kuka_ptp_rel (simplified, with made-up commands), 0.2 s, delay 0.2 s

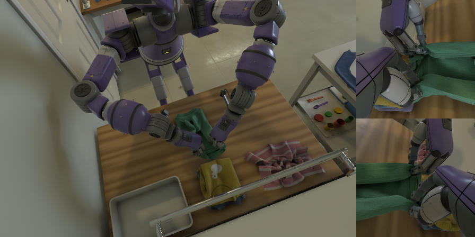R joints 123 39 -96 92 96 -45 -16, 583 -57 102, 7 -1 -100, 42 91 3, 0, tips 16 45 122, 23 58 125, 4 57 124, -12 54 121. L joints 149 27 -137 92 -44 21 146, 586 53 101, 7 1 -100, -45 89 -3, 0, tips 16 -44 122, 21 -58 125, 3 -53 123, -12 -51 121. Torso joints 327. Base. Camera 872 -128 872, -50 6 -86, 32 94 -11

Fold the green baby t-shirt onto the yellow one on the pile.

R: PTP_REL {A1 1.52, A2 0.05, A3 0.51, A4 -0.27, A5 -1.09, A6 -0.05, A7 1.13}
R: SET_index({index_x 0.1, index_y -1.3, index_z 0.0})
L: PTP_REL {A1 2.22, A2 -0.77, A3 -0.94, A4 -0.20, A5 -0.08, A6 -1.31, A7 1.23}
SET_torso({t1 1.4})
